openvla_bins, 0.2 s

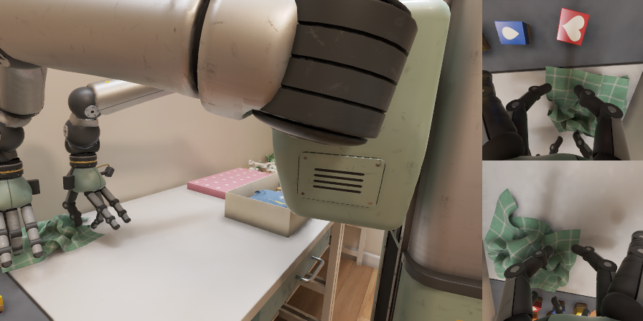R -401 158 695, -6 98 17, 98 9 -19, 28, tips 0 -24 145, 23 101 130, 0 22 146, -23 103 129. L -484 176 570, -4 98 19, -74 -16 66, 35, tips 0 27 145, 23 -102 129, 0 -25 147, -23 -103 129. Base. Camera 352, 5 -98 -19

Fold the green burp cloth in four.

127 136 130 128 128 128 57 128 128 128 128 128 128 128 128 128 128 128 128 125 136 129 128 133 128 70 128 128 128 128 128 128 128 128 128 128 128 128 128 128 128
